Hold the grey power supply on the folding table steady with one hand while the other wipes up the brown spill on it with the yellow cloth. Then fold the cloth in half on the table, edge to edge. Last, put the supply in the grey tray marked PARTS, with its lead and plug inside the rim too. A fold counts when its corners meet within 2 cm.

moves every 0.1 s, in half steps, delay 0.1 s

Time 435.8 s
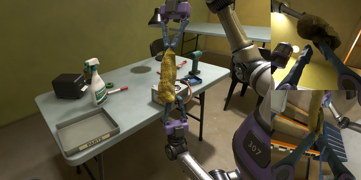C529 R526539386481589459585493447002e592510463 L530582382497402519401500485018e566629299

hold
hold
hold
hold
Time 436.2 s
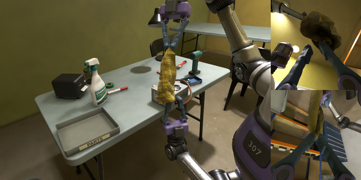C529 R526539386481589459585493447002e592510463 L530583382497402519401500485018e566629300

hold
hold
hold
hold
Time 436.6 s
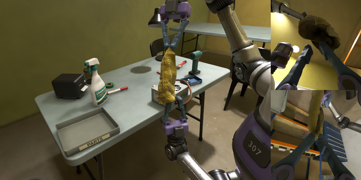C529 R526539386481589459585493447002e592510463 L530582382497402519401500485018e566629300

hold
hold
hold
hold
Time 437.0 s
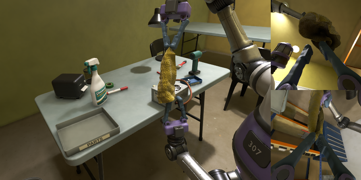C529 R526539386481589459585493447002e592510463 L530582382497402519401500485018e566629300

hold
hold
L500494502
L500488504
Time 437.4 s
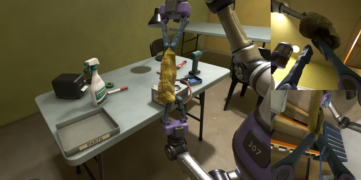C529 R526539386481589459585493447002e592510463 L530582382497402519401500485018e566629300

L501484506
L500482504
L500482504
L500486504e492488499
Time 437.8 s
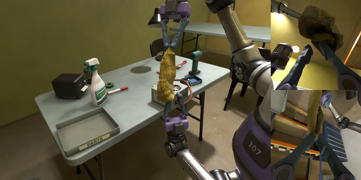C529 R526539386481589459585493447002e592510463 L530579383497402519401500485018e565628300

L500492502e492490499
Le498498498
hold
hold
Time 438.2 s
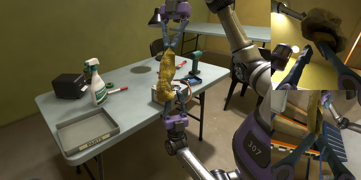C529 R526539386481589459585493447002e592510463 L530577383497402519401500485018e564627300

hold
hold
hold
L504516498500500500518
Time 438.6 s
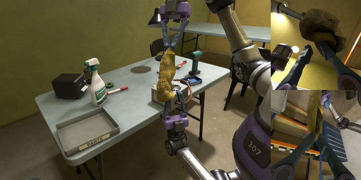C529 R526539386481589459585493447002e592510463 L530577383497402519401500485018e564627300

R498500500 L506532495
R490500499e488504499 L502534496500502496500
R478500498e476508498 L497526494501504490500
R474500499e472512497 L489512495504508479500
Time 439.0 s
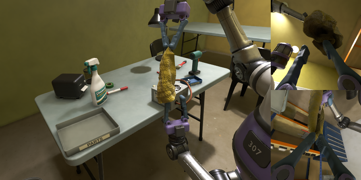C529 R524539386481589459585494447002e591510463 L530583382495402519401503486036e566629299

R474500499e472512497 L483500496505512469500
R474500497e470514497 L481494494507514465500
R474500497e470514497 L479494494507514465500
R474500497e470516497 L477494494507512465500
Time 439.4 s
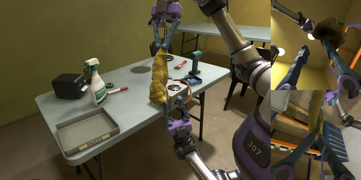C529 R518539386481589459585493447002e584513462 L527583381474405516403525496036e569633298

R474500497e468518497 L477492494507512465500
R474500497e468520497 L479494494505514465500
R474500499e466522497 L479494494504514463500
R476500498e465524495 L479494494506512463500
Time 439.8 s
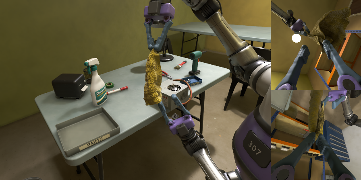C529 R513539385481589459585493447002e577517461 L522582380454413516412547505036e573637295

R478500498e468524497 L479494496507512465500
R484500500e480516498 L482494498505512471500e525522508
L486494497504510478500e564546534
L492498497503504486500e564544538
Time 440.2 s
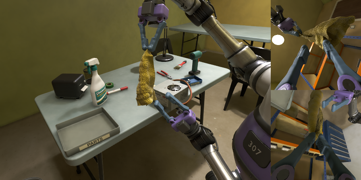C529 R508539385481589459585493447002e570521461 L517580379433428518429569516036e578642296

Le530518517
hold
hold
hold
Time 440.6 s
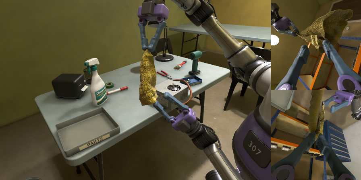C529 R508539385481589459585493447002e570521461 L517580379430431518433572518036e587647301

hold
hold
hold
hold
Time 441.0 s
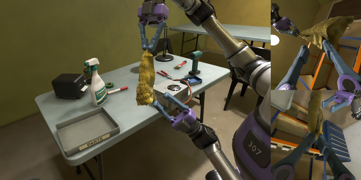C529 R508539385481589459585493447002e570521461 L517580379430430518433572518036e587647301

hold
hold
hold
hold
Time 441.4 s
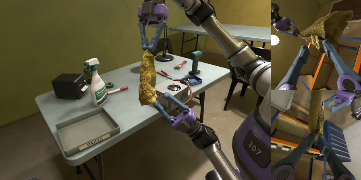C529 R508539385481589459585493447002e570521461 L517580379431430518433572518036e587647301

hold
hold
hold
hold
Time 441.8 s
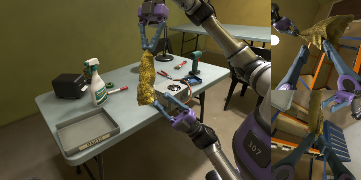C529 R508539385481589459585493447002e570521461 L517580379431430518433572518036e587647301

hold
hold
hold
hold
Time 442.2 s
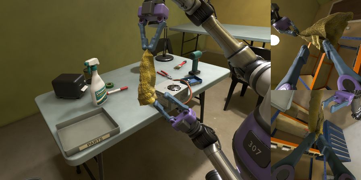C529 R508539385481589459585493447002e570521461 L517580379431430518433572518036e587647301

hold
hold
L498500500
hold
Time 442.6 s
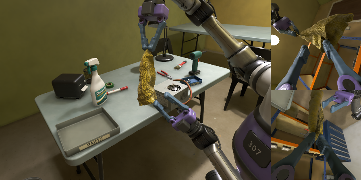C529 R508539385481589459585493447002e570521461 L517580379431430518433572518036e587647301

hold
hold
L494492503502504500500
L488486505506506497500e480486500
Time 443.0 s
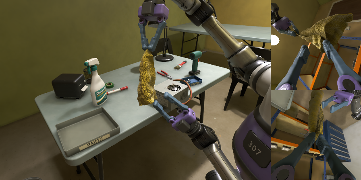C529 R508539385481589459585493447002e570521461 L517580379431430518433572518036e587647301

L484486506506506497500e472482499
L485488508506506497500e476484500
L484486506506506497500e482486504
L486486505506506499500
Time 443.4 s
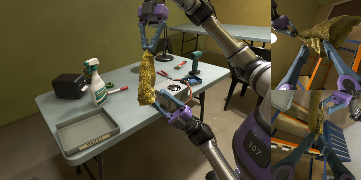C529 R508539385481589459585493447002e570522461 L513577380430431518435572524036e582644301

L492492503504504500500
hold
hold
hold
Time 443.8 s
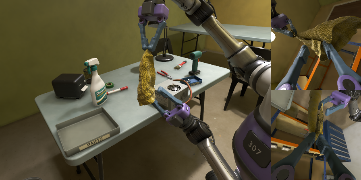C529 R508539385481589459585493447002e570521461 L512575381430431519436572528036e580642302

hold
hold
hold
hold
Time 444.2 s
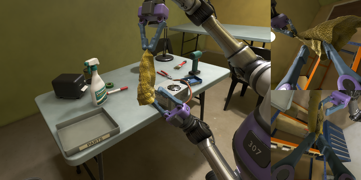C529 R508539385481589459585493447002e570521461 L512575381430431519436572528036e580642302

hold
hold
hold
hold
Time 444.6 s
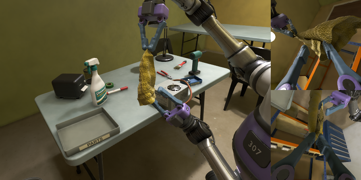C529 R508539385481589459585493447002e570521461 L512576381430431519436572528036e580642302

L496498502500500500464
L495498507e486490499
L494498505e486490497
hold
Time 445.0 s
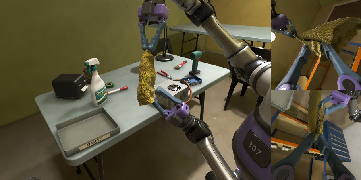C529 R508539385481589459585493447002e570521461 L511575382431430519436571528020e579641302

L500500500
hold
hold
hold
